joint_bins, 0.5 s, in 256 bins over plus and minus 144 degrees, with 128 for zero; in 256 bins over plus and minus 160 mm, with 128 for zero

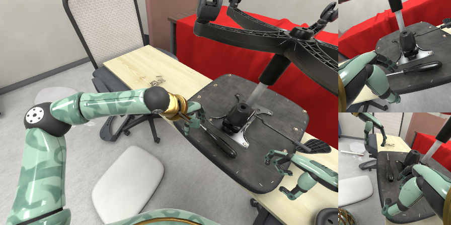R joints 143 122 81 134 117 92 -154, 238 -254 156, -10 50 -86, 98 18 0, 33, tips 13 8 92, 13 70 93, 5 36 62. L joints 110 20 90 102 -92 -56 67, 377 -79 166, -20 -32 -93, -88 48 2, 51, tips -8 -4 101, 18 -67 106, 4 -67 106. Torso joints 417. Camera 130 1 533, 63 3 -78, 4 -100 0

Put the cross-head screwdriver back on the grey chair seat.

128 128 130 129 129 129 129 104 128 128 128 128 128 128 128 128 128 128 134 129 129 134 127 118 160 128 128 128 128 128 128 128 128 128 128
